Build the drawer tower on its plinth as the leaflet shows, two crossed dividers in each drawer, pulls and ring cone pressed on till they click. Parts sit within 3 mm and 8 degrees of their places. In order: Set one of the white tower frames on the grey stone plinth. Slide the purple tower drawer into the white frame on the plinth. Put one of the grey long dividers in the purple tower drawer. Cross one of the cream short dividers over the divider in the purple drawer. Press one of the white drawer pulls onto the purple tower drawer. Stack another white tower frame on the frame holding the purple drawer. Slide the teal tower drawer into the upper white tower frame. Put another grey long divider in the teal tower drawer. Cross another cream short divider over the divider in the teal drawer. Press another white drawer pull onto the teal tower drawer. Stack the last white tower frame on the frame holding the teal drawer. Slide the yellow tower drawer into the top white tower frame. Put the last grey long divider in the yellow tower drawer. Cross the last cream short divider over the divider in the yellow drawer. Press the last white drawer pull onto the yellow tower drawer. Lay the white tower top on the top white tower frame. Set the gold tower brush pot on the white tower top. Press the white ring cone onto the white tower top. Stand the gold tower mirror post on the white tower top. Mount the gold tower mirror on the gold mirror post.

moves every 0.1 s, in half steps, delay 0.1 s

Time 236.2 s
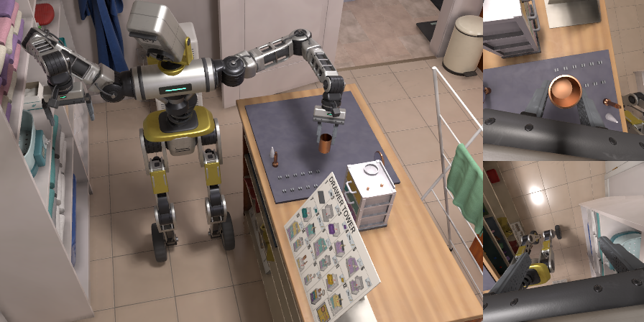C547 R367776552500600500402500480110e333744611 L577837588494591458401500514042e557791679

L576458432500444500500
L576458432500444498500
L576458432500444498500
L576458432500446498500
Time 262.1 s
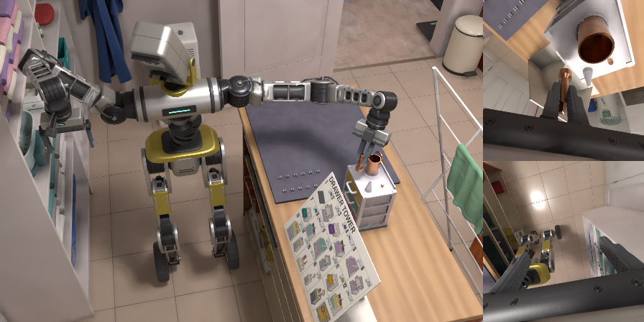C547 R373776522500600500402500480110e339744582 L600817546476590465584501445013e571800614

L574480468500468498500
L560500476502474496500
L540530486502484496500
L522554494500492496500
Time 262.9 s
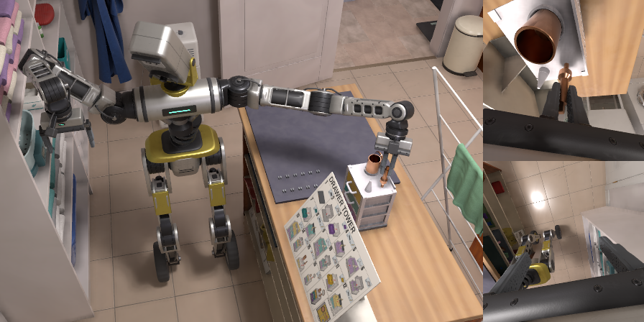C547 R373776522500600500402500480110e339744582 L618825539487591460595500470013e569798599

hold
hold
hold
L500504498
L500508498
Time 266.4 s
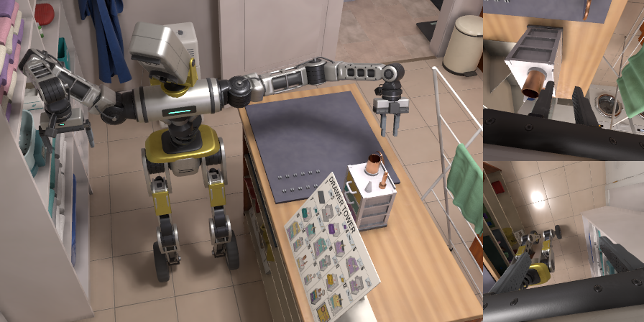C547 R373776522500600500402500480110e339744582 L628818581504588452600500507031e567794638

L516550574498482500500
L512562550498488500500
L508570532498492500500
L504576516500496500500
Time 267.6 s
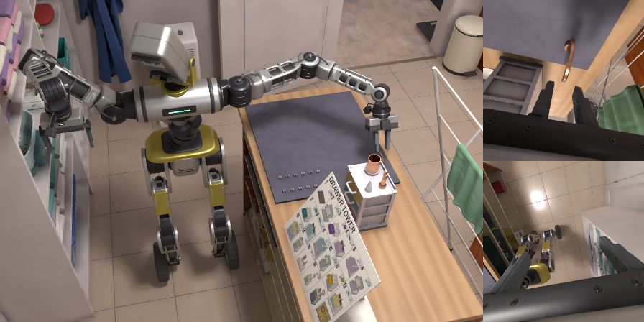C547 R373776522500600500402500480110e339744582 L631854596510586451598500520031e561798654

hold
L500516500
L500534502500498500500
L500548502
L500552500
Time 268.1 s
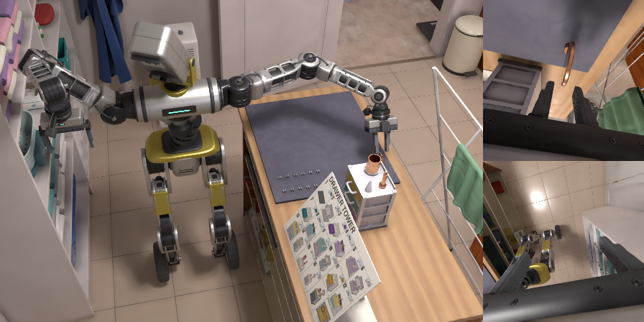C547 R373776522500600500402500480110e339744582 L631857596510587451598500520031e561798653

L500544500
L500530500
L500514500
hold
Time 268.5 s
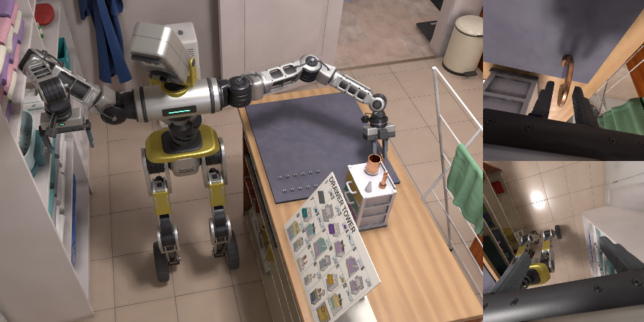C547 R373776522500600500402500480110e339744582 L631867596511586451598500521031e562800652

hold
L500500500500500500469
hold
hold
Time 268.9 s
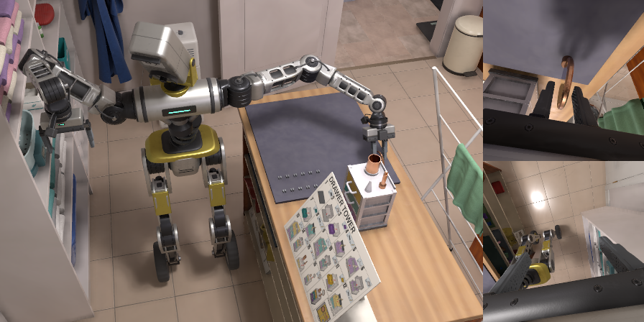C547 R373776522500600500402500480110e339744582 L631867596511586451598500521013e562800652

hold
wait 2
L500482500
L500462500
L498444502
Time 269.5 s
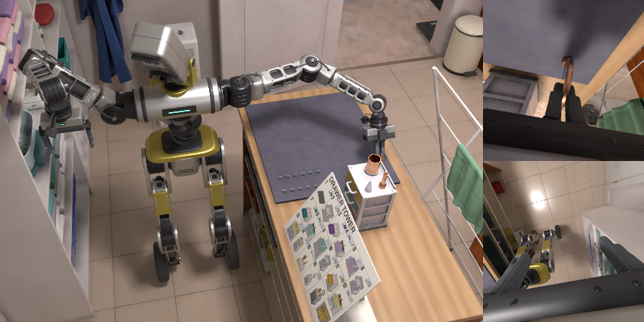C547 R373776522500600500402500480110e339744582 L631866596511586451598500521007e562800652

L500428502
L500408500e494488510
L500396498
L500390498
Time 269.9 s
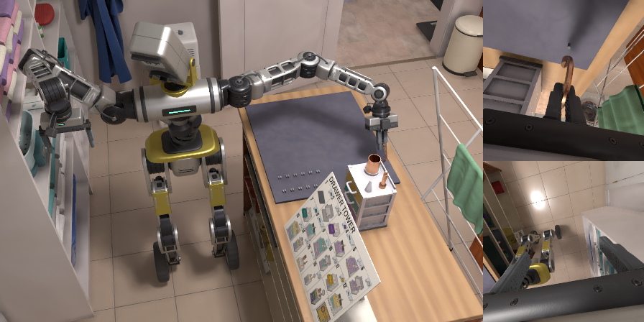C547 R373776522500600500402500480110e339744582 L631851596511587451598500521007e560797654

L500390494
L498390482
L494394468
L490404448
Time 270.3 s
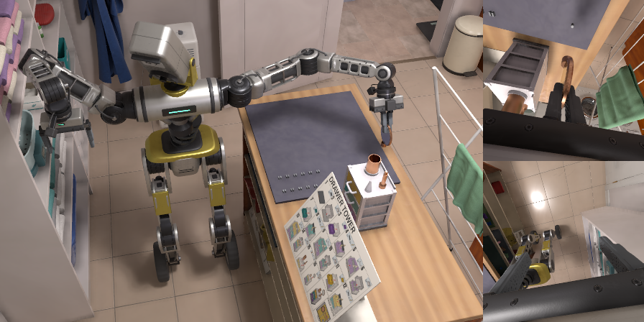C547 R373776522500600500402500480110e339744582 L631827595511587451598500521007e561793652

L486416432
L482430416
L480442406
L480456398
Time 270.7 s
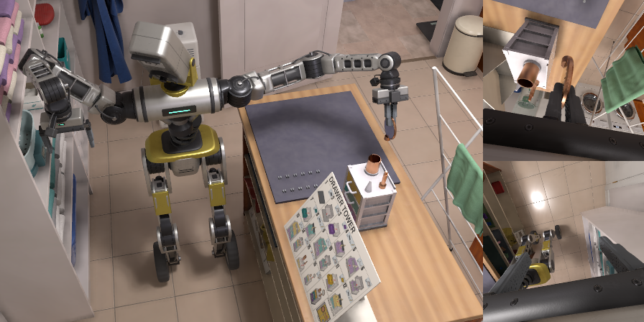C547 R373776522500600500402500480110e339744582 L628809581510587451598500521007e566791642

L480464396
L478466394e513528374
Re498500500 L478466396500498502500e503504382
L478466400
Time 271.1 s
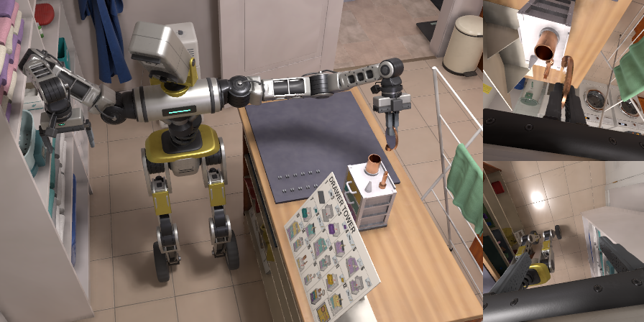C547 R373776522500600500402500480110e339743582 L623801560510587451598501521007e571798619

L480470410
L486494432
L492518456
L496534480
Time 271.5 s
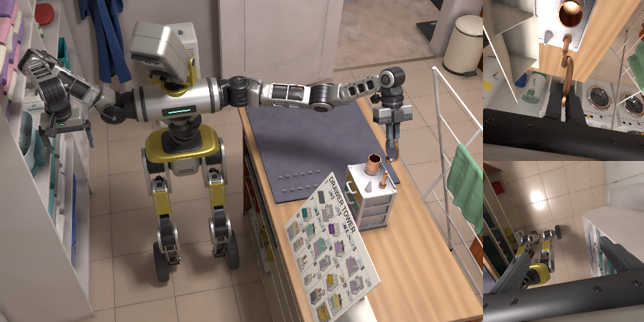C547 R373776522500600500402500480110e339744582 L619796541510587451598501521007e569794600

L498534494
L500522500
hold
hold
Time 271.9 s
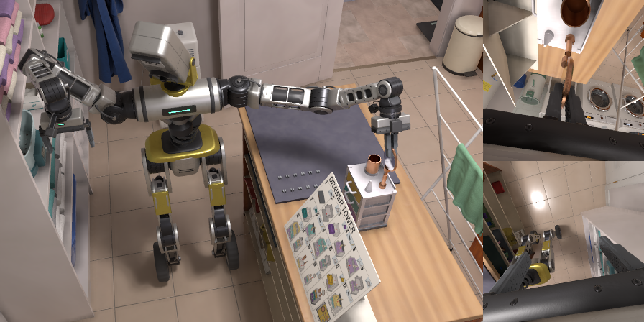C547 R373776522500600500402500480110e339744582 L618802538510587451598501521007e569799602

hold
L500502502
L500506500498502498500
L498510500
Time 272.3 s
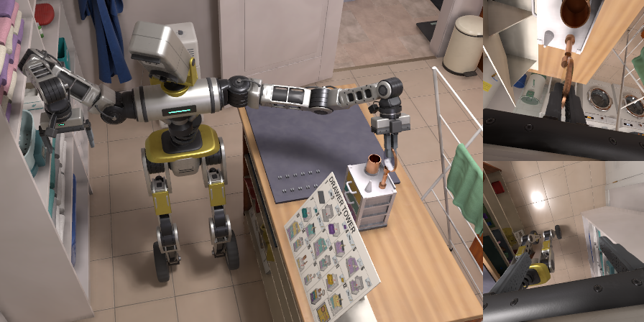C547 R373776522500600500402500480110e339744582 L618803538510587451598501521007e569799603

L498510500
L500510500
L500510500
L500508500
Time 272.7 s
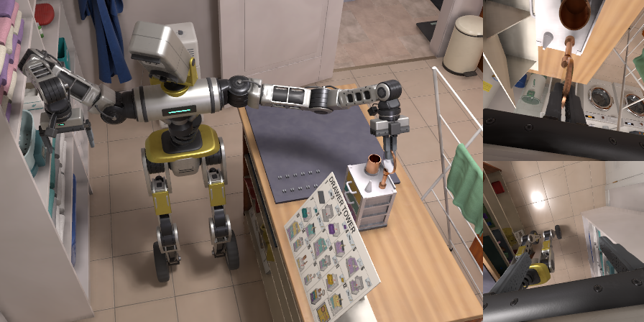C547 R373776522500600500402500480110e339744582 L618805538510586450598500521007e570800605

L500508500
L500508500
hold
hold
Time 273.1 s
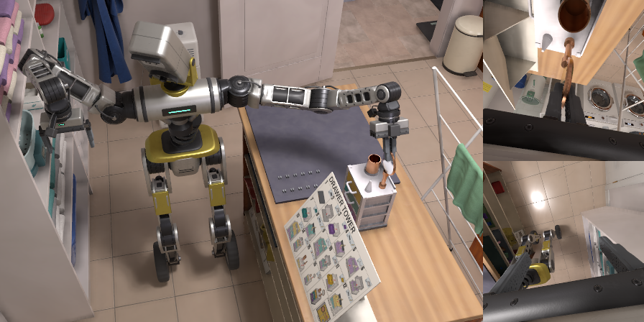C547 R373776522500600500402500480110e339744582 L618807538510586450598500521007e570801606

L500500500
hold
L500500500500500500517
hold
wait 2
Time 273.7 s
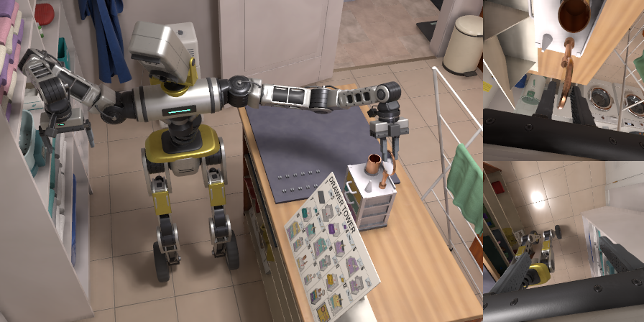C547 R373776522500600500402500480110e339744582 L618807538510586450598500521024e570801606

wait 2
L500482500
L500462500
L500446500
L498438500500500500536
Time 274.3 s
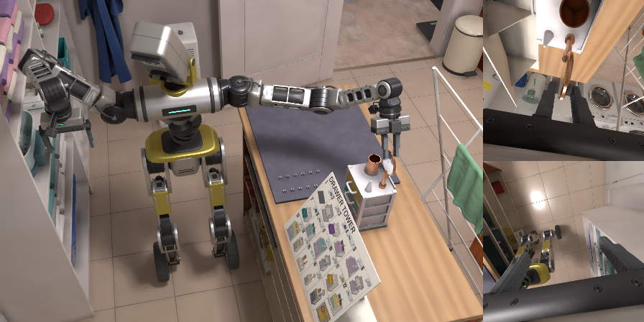C547 R373776522500600500402500480110e339744582 L618801538510586450598500520024e570799603

L494434504
L488438508
L468456520
L444478534e512524546
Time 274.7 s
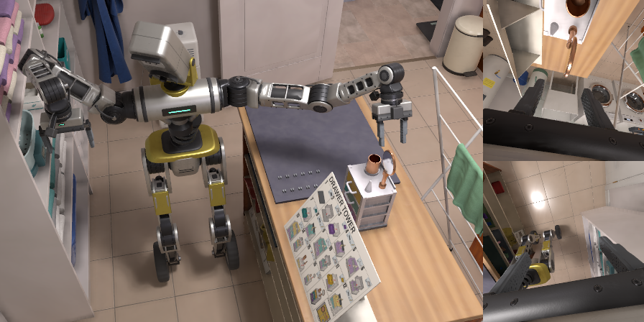C547 R373776522500600500402500480110e339744582 L616788539510586450598501520060e568791597

L428490546e516532576
L418492552500500500500e514522588
L428496544
L458500524
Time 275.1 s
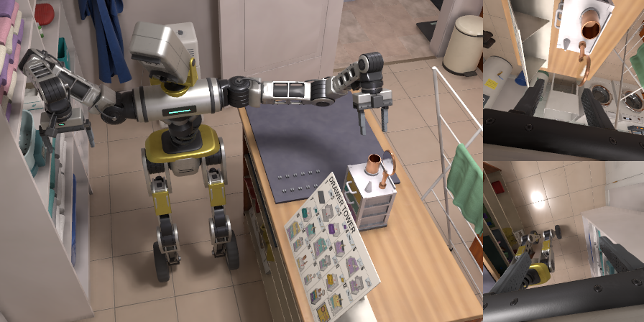C547 R373776522500600500402500480110e339744582 L601785549511586450598499521060e570796610

hold
hold
hold
hold
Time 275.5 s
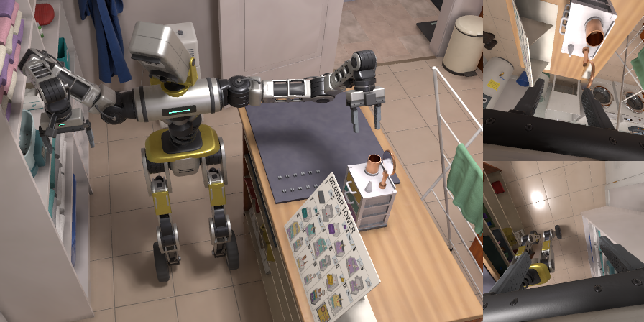C547 R373776522500600500402500480110e339744582 L598786551511586450598500521060e571796616

hold
hold
hold
hold
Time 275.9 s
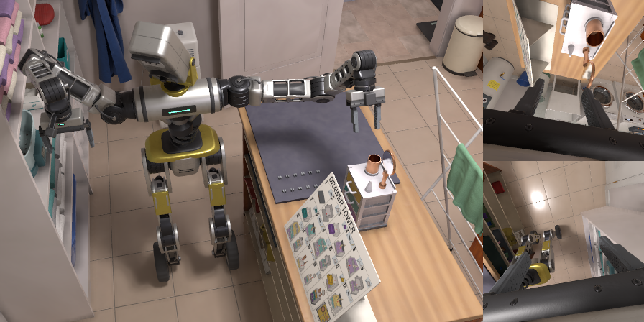C547 R373776522500600500402500480110e339744582 L598786551510586450598500521060e571796615

hold
hold
hold
hold
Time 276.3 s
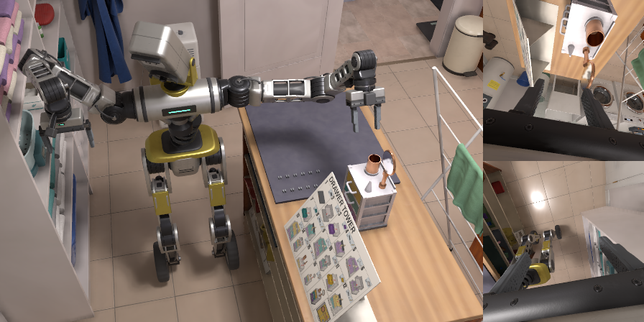C547 R373776522500600500402500480110e339744582 L598786551510586450598500521060e571796615

done
